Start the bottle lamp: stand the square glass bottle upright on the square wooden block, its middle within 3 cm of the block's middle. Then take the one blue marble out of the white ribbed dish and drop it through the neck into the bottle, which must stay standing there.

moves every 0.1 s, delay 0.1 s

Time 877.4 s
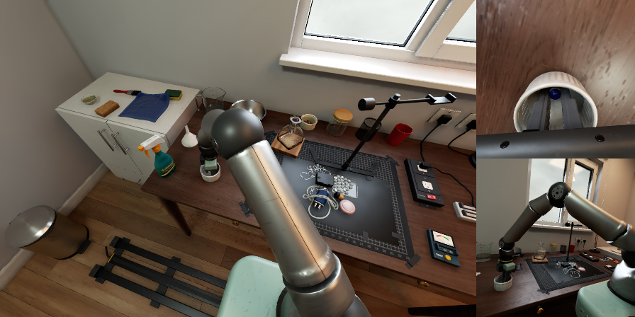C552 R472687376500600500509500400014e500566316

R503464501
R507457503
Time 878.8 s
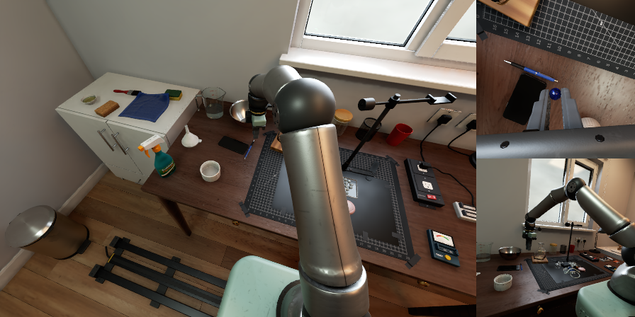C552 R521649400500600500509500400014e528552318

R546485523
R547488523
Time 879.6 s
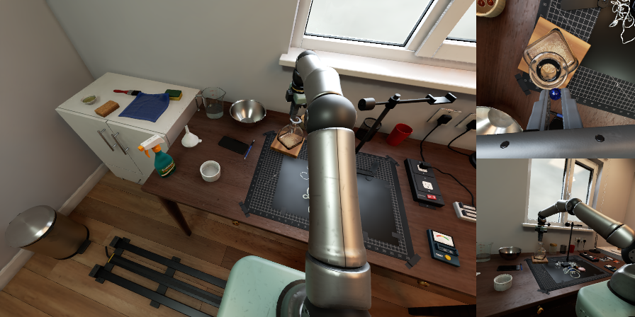C552 R562641420500600500509500400014e549570331

R503511502
hold
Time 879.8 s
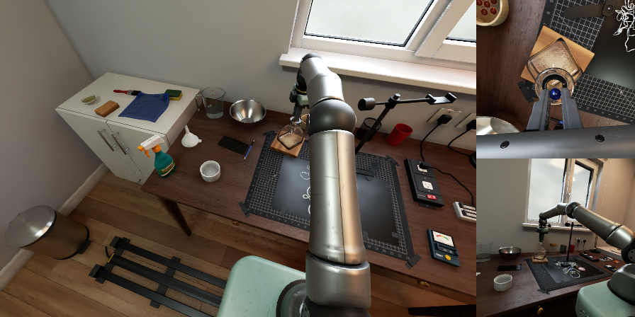C552 R565644421500600500509500400014e551573333

hold
hold
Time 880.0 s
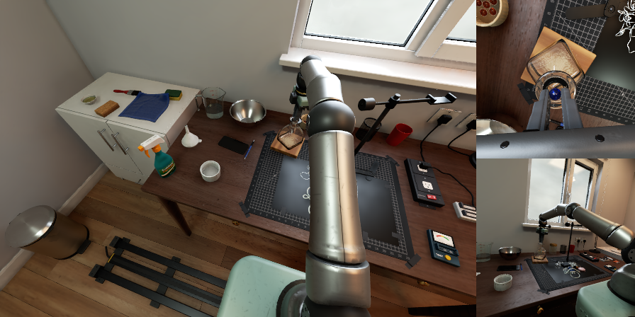C552 R565645421500600500509500400014e551574333

R499500500500500501521
hold
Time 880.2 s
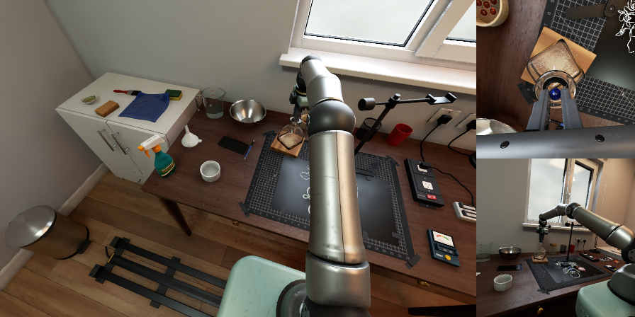C552 R565645421501600500509500400014e551574333

R500500500500500500500
hold
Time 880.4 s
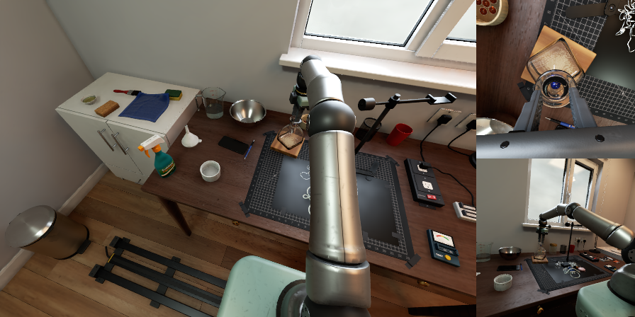C552 R565645421500600500509500400035e551574333

R500498500
R499490500
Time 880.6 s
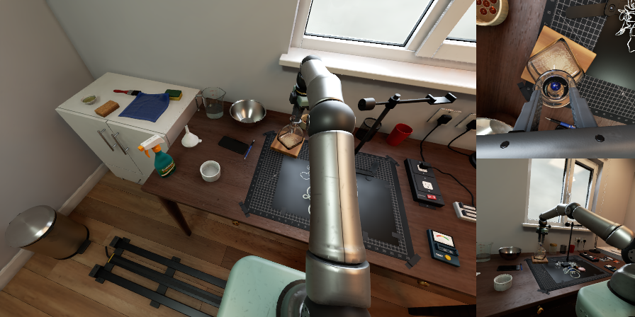C552 R565645422500600500509500400035e551574333

R496480500500500500510
R482475498
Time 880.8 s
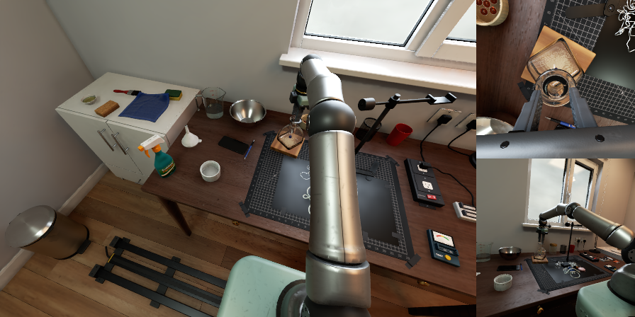C552 R565643421500600500509500400035e551573333

R466475497500500500511
R455480496
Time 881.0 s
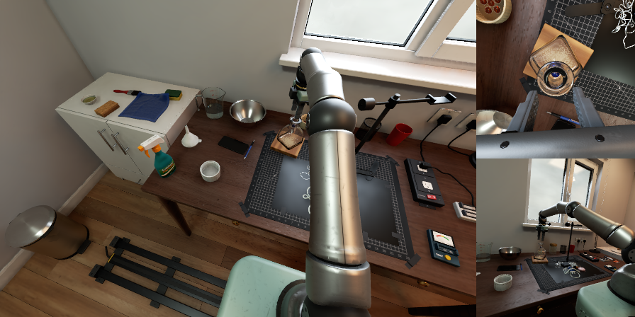C552 R561638421500600500509500400045e549571332

R455486496500500500504
R464491497
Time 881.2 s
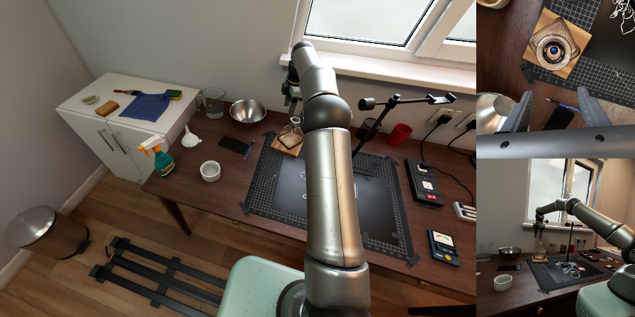C552 R552633420500600500508500400056e544568330

R475494497
R487498499
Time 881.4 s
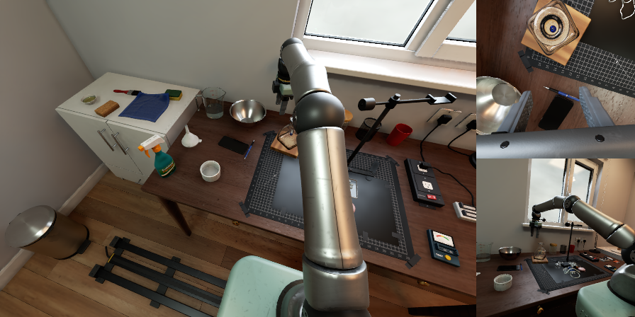C552 R543631420500600501509501400060e540566329

R496499500
hold
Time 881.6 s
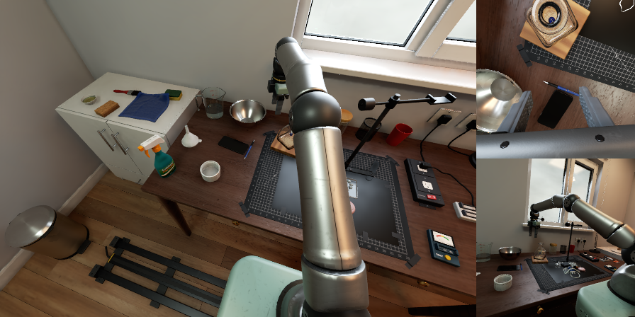C552 R540630419500600500509500400060e539566329

hold
hold
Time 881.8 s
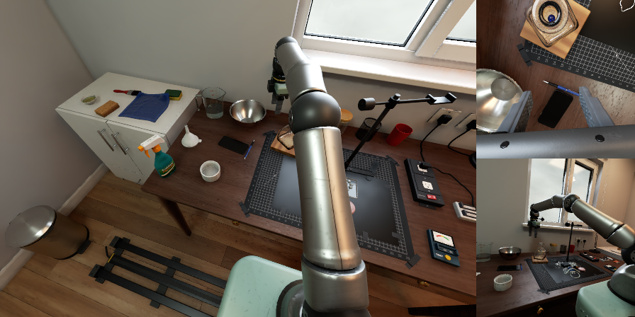C552 R540630419500600500508500400060e539566329

hold
hold
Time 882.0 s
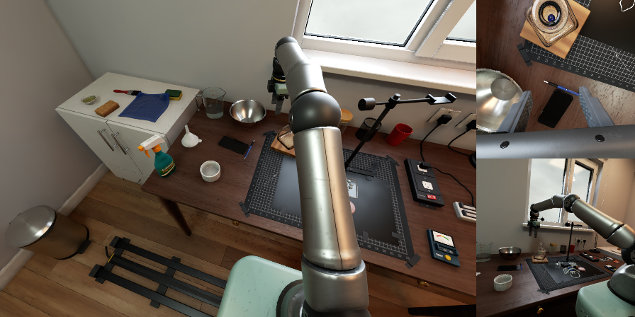C552 R540630419500600500509500400060e539566329

hold
hold
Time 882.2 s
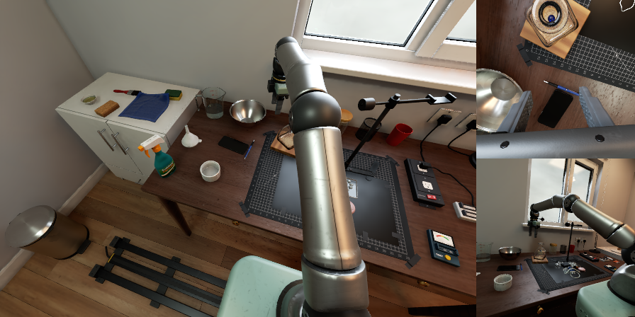C552 R540630419500600500509500400060e539566329

hold
hold
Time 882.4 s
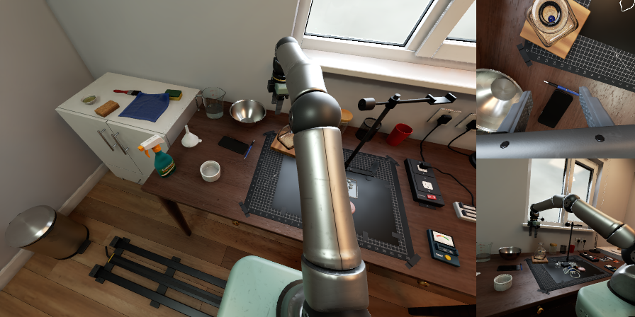C552 R540630419500600500509500400060e539566329

hold
hold
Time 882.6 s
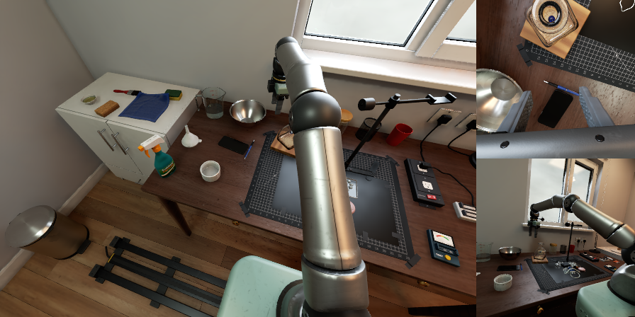C552 R540630419500600500509500400060e539566329

hold
hold
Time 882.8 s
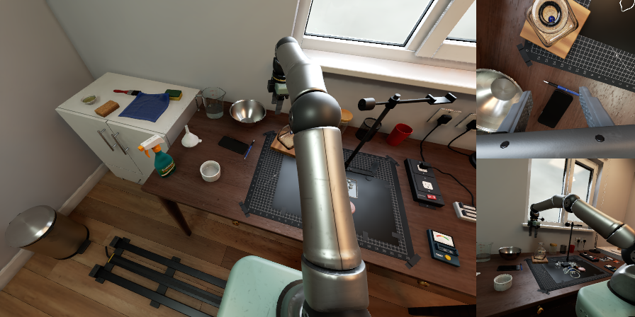C552 R540630419500600500509500400060e539566329

hold
hold
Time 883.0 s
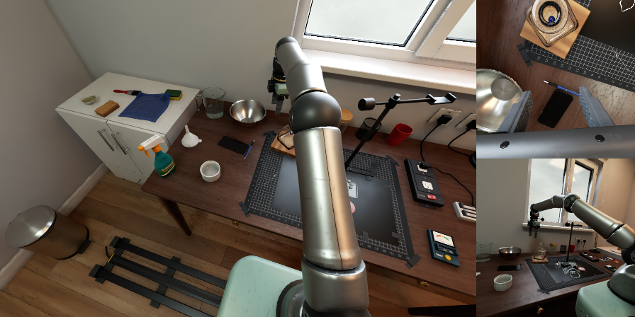C552 R540630419500600500509500400060e539566329

hold
hold
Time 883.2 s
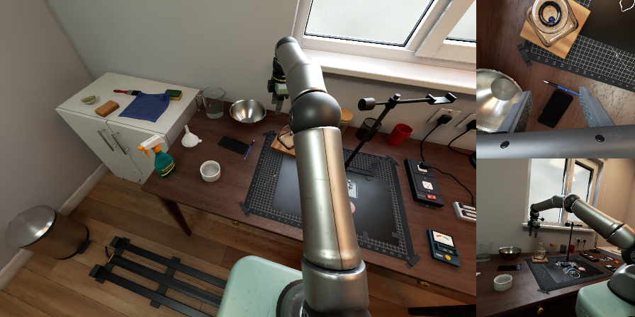C552 R540630419500600500509500400060e539566329

hold
hold
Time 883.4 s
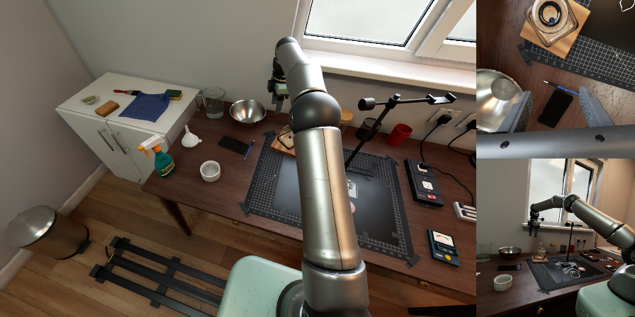C552 R540630419500600500509500400060e539566329

hold
hold
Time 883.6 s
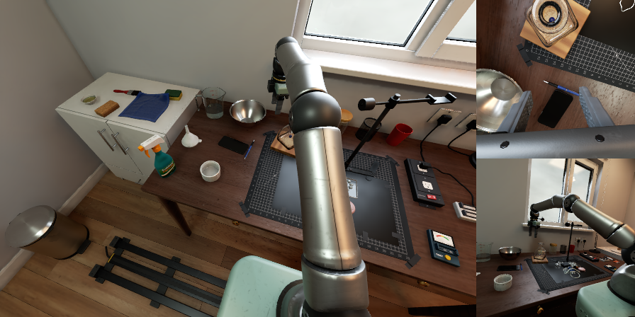C552 R540630419500600500509500400060e539566329

hold
hold
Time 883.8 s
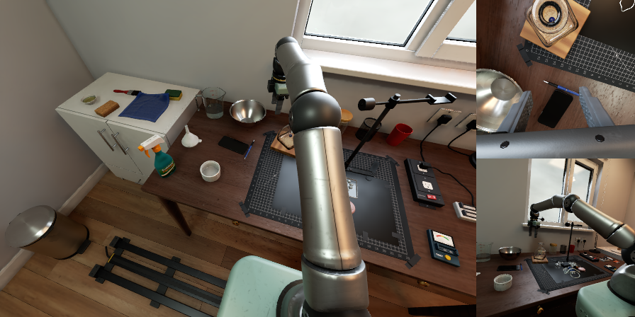C552 R540630419500600500509500400060e539566329

hold
hold
